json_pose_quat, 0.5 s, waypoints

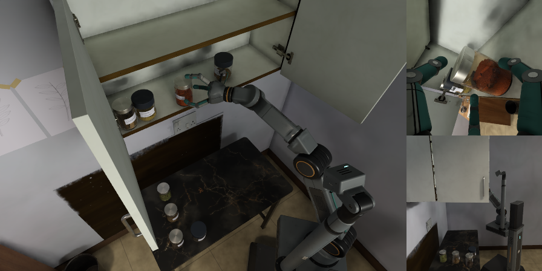R 378 692 782, 14 98 -14, -2 -13 -99, 94, tips 0 -58 147, 47 27 147, -46 27 147. Camera -375 459 1461, 61 15 -78, 23 -97 0
{"arm": {"position": [0.378, 0.692, 0.782], "rotation": [0.656, -0.752, 0.053, -0.045], "gripper": 0.094, "thumb": [0.000, -0.058, 0.147], "index": [0.047, 0.027, 0.147], "middle": [-0.046, 0.027, 0.147]}}

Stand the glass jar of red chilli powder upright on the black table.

{"arm": {"position": [0.382, 0.721, 0.778], "rotation": [0.658, -0.750, 0.053, -0.045], "gripper": 0.108, "thumb": [0.000, -0.061, 0.147], "index": [0.054, 0.031, 0.147], "middle": [-0.054, 0.031, 0.147]}}
